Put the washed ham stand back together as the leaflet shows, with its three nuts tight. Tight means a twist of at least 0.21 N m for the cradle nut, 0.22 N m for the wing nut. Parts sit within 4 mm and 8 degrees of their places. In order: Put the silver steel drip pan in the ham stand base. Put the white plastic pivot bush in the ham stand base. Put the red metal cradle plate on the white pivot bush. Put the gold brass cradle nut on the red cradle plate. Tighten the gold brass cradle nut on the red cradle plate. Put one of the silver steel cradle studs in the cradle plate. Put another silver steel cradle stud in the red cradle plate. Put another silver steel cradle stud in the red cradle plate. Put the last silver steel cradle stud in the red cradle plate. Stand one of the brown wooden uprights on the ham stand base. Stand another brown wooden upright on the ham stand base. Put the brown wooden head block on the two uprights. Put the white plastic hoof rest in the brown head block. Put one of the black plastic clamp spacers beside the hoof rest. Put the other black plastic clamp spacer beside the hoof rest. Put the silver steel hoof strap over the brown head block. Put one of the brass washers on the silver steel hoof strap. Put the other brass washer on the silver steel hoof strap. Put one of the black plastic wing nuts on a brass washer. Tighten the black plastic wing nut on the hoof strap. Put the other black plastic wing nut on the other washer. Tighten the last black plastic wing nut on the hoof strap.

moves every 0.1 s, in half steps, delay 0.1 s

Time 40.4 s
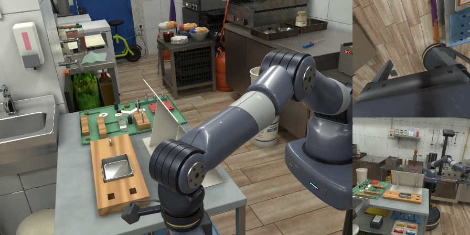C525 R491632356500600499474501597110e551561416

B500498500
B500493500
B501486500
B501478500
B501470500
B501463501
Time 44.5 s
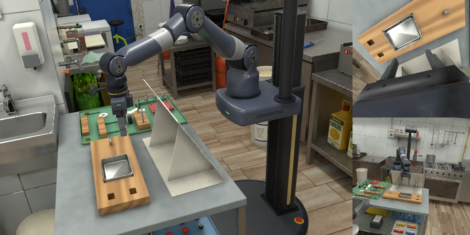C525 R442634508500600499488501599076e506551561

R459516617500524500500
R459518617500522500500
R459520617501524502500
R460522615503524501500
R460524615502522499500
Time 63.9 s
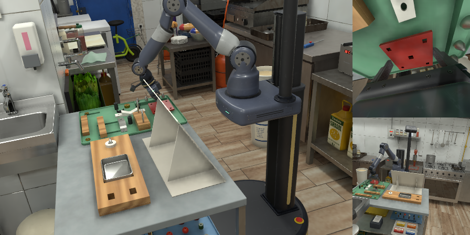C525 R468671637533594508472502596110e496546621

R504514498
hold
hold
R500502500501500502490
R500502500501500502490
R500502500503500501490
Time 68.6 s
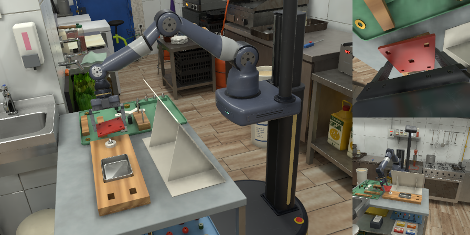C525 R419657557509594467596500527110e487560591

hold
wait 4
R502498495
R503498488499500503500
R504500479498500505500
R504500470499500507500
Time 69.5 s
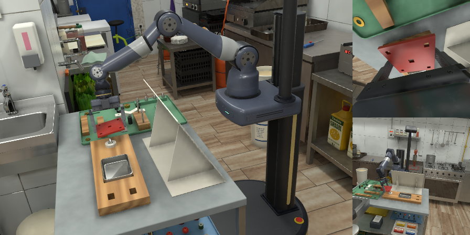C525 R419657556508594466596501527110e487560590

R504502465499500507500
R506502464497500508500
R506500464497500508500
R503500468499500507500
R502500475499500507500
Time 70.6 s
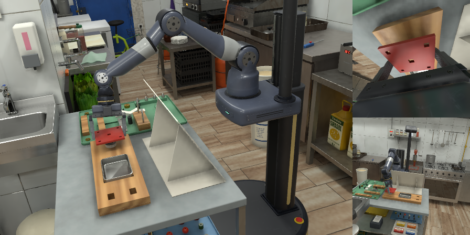C525 R420659542499593464596511527110e490558583

hold
R502496504
hold
R503496503
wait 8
R501500502
R499504503501502502500
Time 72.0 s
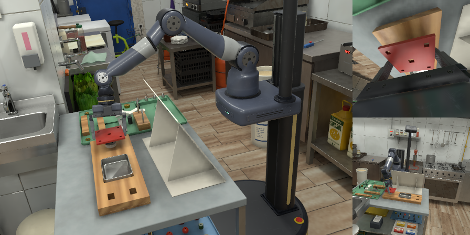C525 R420658542499593464596511527110e490558584

R499506503
R501506502
R501508502
R501508502
R501508502
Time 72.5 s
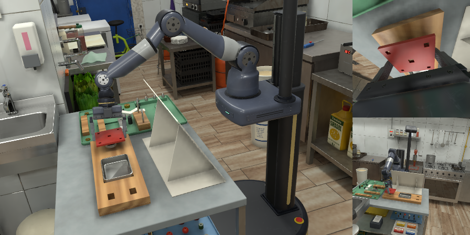C525 R420661543498594465596512526110e489559583

R501506502
R501506502
R503506501
hold
hold
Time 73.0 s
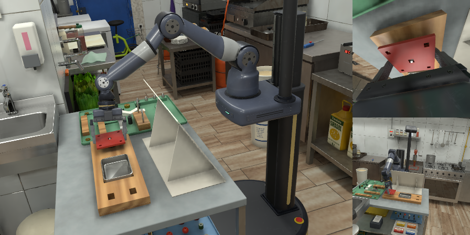C525 R420664543498594465596512526110e488561583

hold
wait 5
R501498502499500503500
hold
R503498501
R502502499
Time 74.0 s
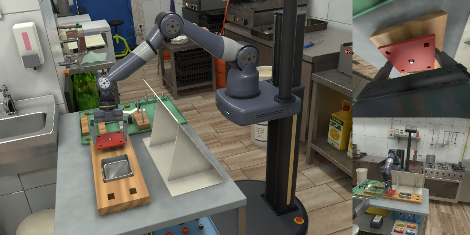C525 R420664543497594465596513526110e488560583

R500506500
R501506502
R501506502
R501510502
R501496502
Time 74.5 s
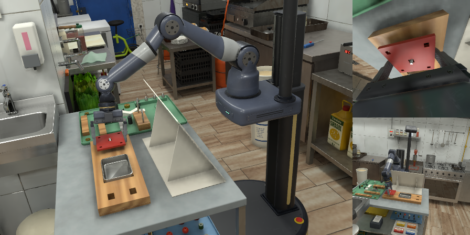C525 R420665542498593465596512526110e488562583

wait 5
R501498502
R501500502
R502502504
hold
R501504502
hold
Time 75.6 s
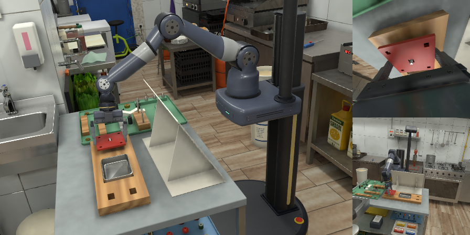C525 R420665542498593464596512526110e488561583

R499502503
R500502500
hold
hold
R502500499
hold
R503502501
hold
R503502503
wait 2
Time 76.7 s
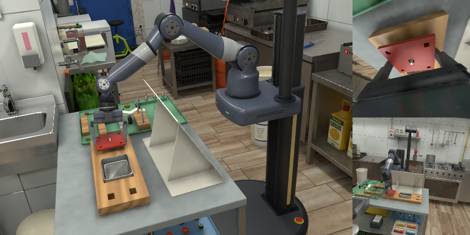C525 R420665542498594465596512526110e488561583

R502502504
hold
hold
R499502503
R501502502
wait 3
R503504501
R503506501
R503512501
R503516501
R501498502500500500500
R501496502499500503500
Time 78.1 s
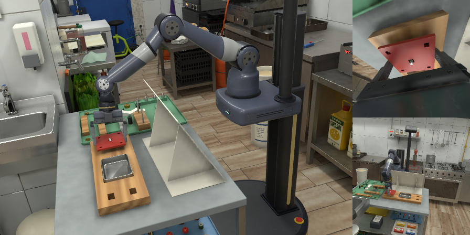C525 R420665542498594465596512526110e488562583

R501496502500500504500
hold
hold
hold
R503494501499500503500
R503490501
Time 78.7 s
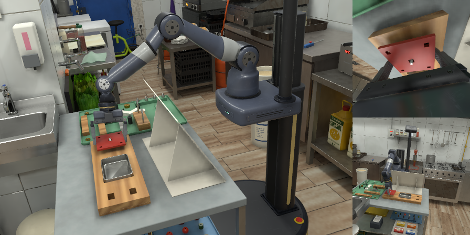C525 R420665542497594465596512526110e488561583

R502488499
R501488502
hold
hold
hold
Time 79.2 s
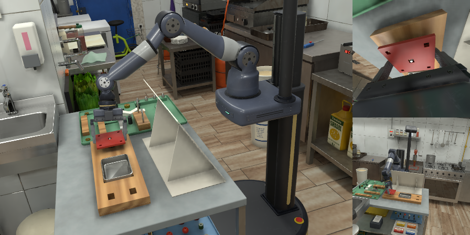C525 R420663542497594465596513526110e489560583

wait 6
R503500501
R502502499
R502506499
R501506502
R501508502
R501510502
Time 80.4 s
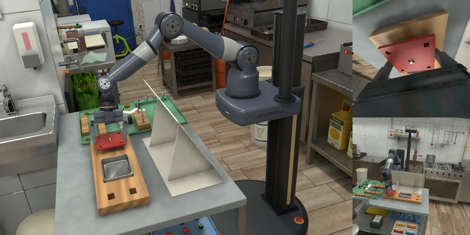C525 R420665542497594465596513526110e488561583

R501496502
R503496501
hold
hold
hold
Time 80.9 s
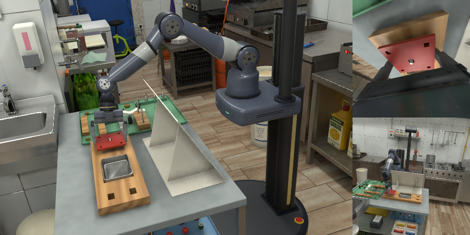C525 R420665542497594465596513526110e488561583

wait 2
R501500502
R501502502
hold
R501502502
hold
R498502501
R499502498
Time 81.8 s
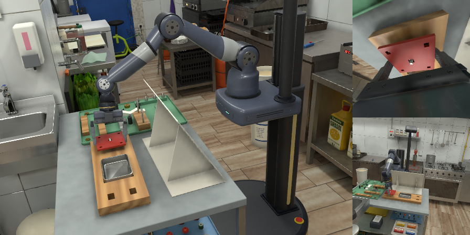C525 R420665542498594465596512526110e488561583

hold
R501500497
hold
R503502497
R504502498
R504500500
hold
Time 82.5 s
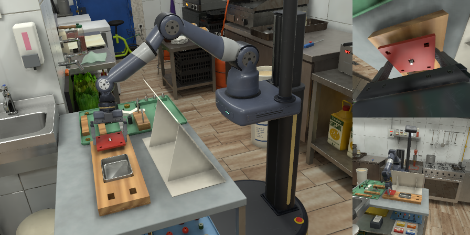C525 R420665542498594465596512526110e488561583

R505502502
hold
R503502503
R502502504
hold
R499502503
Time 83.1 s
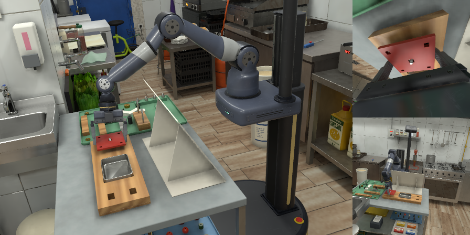C525 R420665542497594465596513526110e488561583

R501502502
R502502499
R502502499499498503500
hold
hold
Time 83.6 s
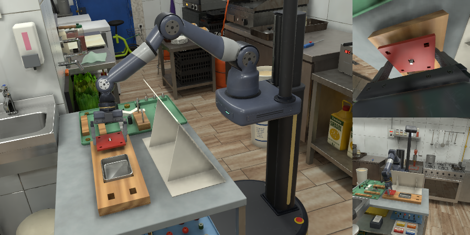C525 R420665542498594465596512527110e488561583

hold
R503506501
R503510501
R503514501
R503518501
R503496501499500503500
hold
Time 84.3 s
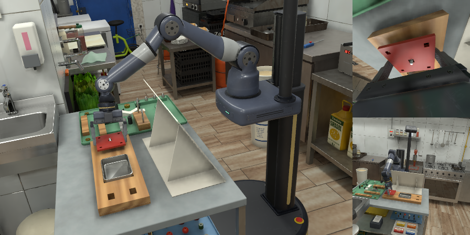C525 R420665542499594465596511527110e487562583

hold
hold
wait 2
R503500501499500503500
R503502501
R503504501
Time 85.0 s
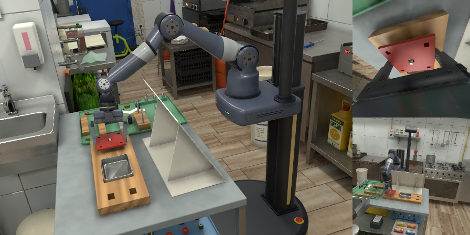C525 R420665542497593464596513526110e488561583

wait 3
R502504499
hold
R501504502
R502504504
R503504503
R503504501
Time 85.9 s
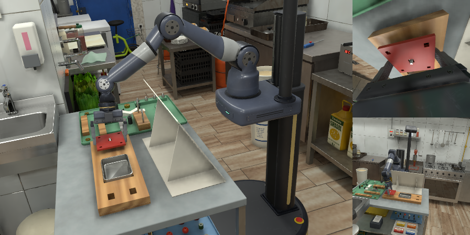C525 R420665542498593464596512526110e488561583

R502504499
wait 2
R501502502
R503502501
R504504500
hold
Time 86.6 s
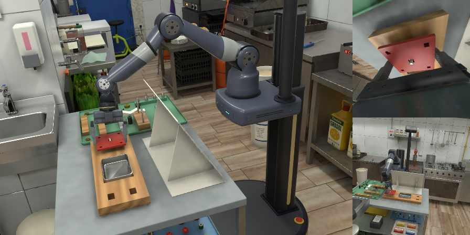C525 R420665542498593464596513526110e488561583

R506504499
hold
R505504498
R505504496
hold
R503504497
R500504496
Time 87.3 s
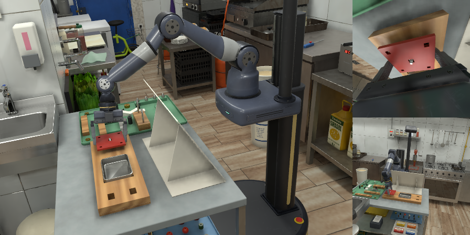C525 R420665542497594465596513526110e488561583

hold
R500504496
R499504498
hold
R500502500
hold
R500504500
hold
R497502503
hold
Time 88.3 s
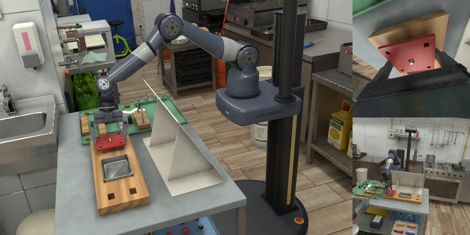C525 R420665542498593465596512527110e488562583

R500504504
R501504506
R499502507
R501504508
R503504507
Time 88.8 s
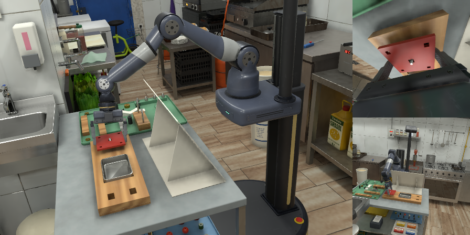C525 R420665542498593464596512526110e488561583

R505504506
hold
R507504506
R509504505
R510504502
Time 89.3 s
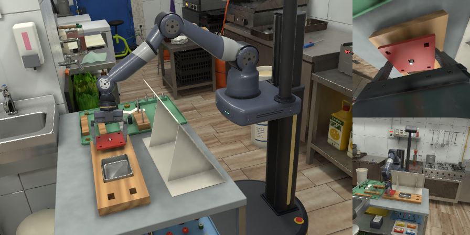C525 R420665542497593464596514526110e488561583

R507506501
R506506499
R507506497
hold
R505504496
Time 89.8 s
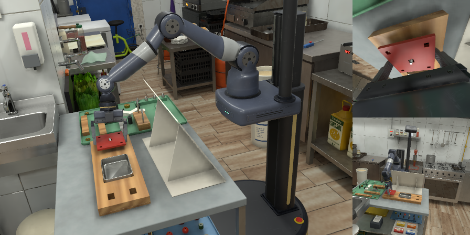C525 R420665542497593465595513527110e488561583

R503504497
R502506495
R500504496
R498504495
R501504497
hold
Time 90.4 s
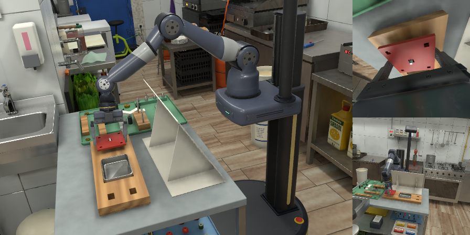C525 R420665542498594465596512527110e488562583

R504502498
R502504499499498503500
R503504501
hold
R503504501500498500500
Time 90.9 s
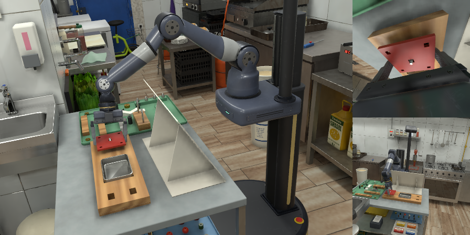C525 R420665542498594465596512527110e488561583

R505502502501500497500
R505502506
R503502503
R503504501501502502500
hold
